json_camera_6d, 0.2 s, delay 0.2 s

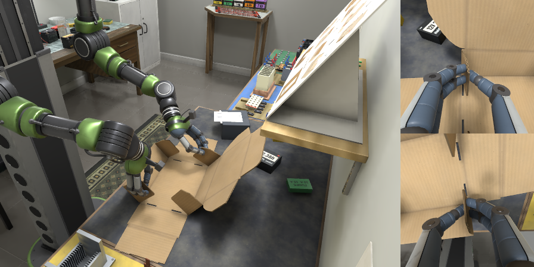R -169 165 860, 3 84 55, -36 52 -78, 0, tips 0 -8 144, 12 5 146, -12 7 145. L 5 57 999, 69 71 14, -37 52 -77, 0, tips 0 7 145, 12 -9 146, -12 -7 145. Base. Camera 691, 3 -82 -57
{"right": {"position": [-0.169, 0.165, 0.860], "rotation": [0.933, 0.175, -0.313, -0.358, 0.520, -0.776], "gripper": 0.000, "thumb": [0.000, -0.008, 0.144], "index": [0.012, 0.005, 0.146], "middle": [-0.012, 0.007, 0.145]}, "left": {"position": [0.005, 0.057, 0.999], "rotation": [0.625, -0.477, -0.618, -0.371, 0.515, -0.773], "gripper": 0.000, "thumb": [0.000, 0.007, 0.145], "index": [0.012, -0.009, 0.146], "middle": [-0.012, -0.007, 0.145]}, "base": [0.000, 0.000, 0.000]}

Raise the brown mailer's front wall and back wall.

{"right": {"position": [-0.150, 0.180, 0.863], "rotation": [0.947, 0.160, -0.279, -0.320, 0.530, -0.785], "gripper": 0.000, "thumb": [0.000, 0.012, 0.132], "index": [0.012, -0.011, 0.137], "middle": [-0.012, -0.012, 0.136]}, "left": {"position": [-0.016, 0.061, 1.014], "rotation": [0.565, -0.549, -0.616, -0.356, 0.512, -0.782], "gripper": 0.000, "thumb": [0.000, -0.016, 0.131], "index": [0.012, 0.012, 0.136], "middle": [-0.012, 0.009, 0.138]}, "base": [0.000, 0.000, 0.000]}
